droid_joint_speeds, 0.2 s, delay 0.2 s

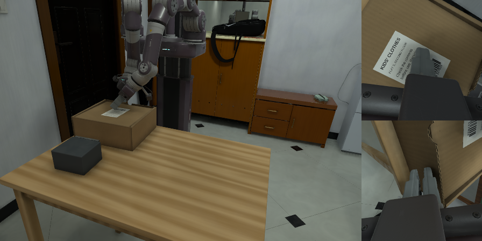R joints -33 56 34 108 24 -53 -79, 401 -56 86, 61 1 -79, 79 2 61, 9. L joints -7 55 33 72 -86 -36 31, 531 0 128, 25 -62 -74, -93 -38 0, 0. Torso joints 832. Base. Camera 1356 623 510, -86 -32 -41, -37 93 4

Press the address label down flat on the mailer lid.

[0.00, 0.00, 0.00, 0.00, 0.00, 0.00, 0.00, 0.90, 0.15, 0.42, -0.43, -0.35, -0.57, -0.12, 0.55, 0.98, 0.000, 0.000, 0.000, 0.00]
